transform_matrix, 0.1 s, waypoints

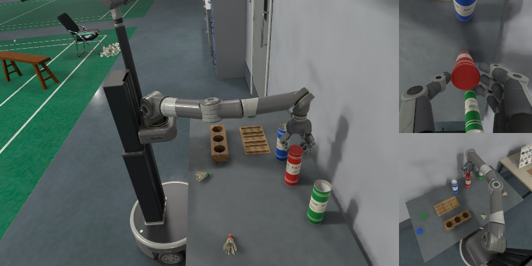R 772 -245 243, 3 1 -100, 100 -4 3, 65, tips 0 -45 176, 30 37 178, 0 43 178, -30 37 178. Base. Camera 351 -1265 1133, -4 81 -59, 100 -2 -9
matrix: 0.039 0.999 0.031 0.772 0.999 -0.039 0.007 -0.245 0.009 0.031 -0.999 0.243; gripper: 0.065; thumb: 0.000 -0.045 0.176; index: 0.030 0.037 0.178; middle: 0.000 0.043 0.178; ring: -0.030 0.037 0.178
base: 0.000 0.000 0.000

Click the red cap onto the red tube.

matrix: 0.039 0.999 0.029 0.772 0.999 -0.039 -0.001 -0.245 0.000 0.029 -1.000 0.239; gripper: 0.050; thumb: 0.000 -0.041 0.175; index: 0.030 0.038 0.178; middle: 0.000 0.036 0.177; ring: -0.030 0.037 0.177
base: 0.000 0.000 -0.001
